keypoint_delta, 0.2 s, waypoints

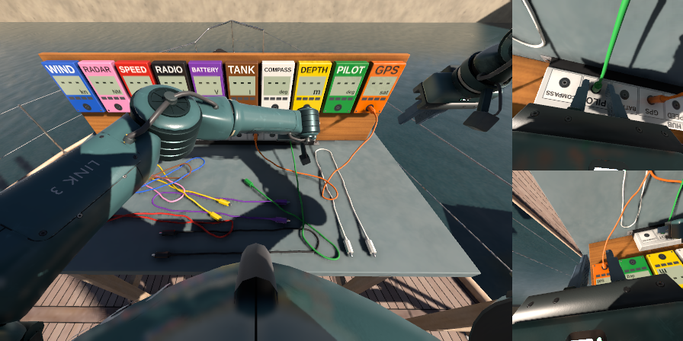R 369 229 394, 0 86 50, -100 0 -1, 31. L 117 383 532, 0 70 71, -100 0 0, 31. Base. Head 0 46. Camera 441, 0 72 70, 100 0 0

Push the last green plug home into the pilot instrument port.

R499500500 L500486494498502500498502500 B500500500
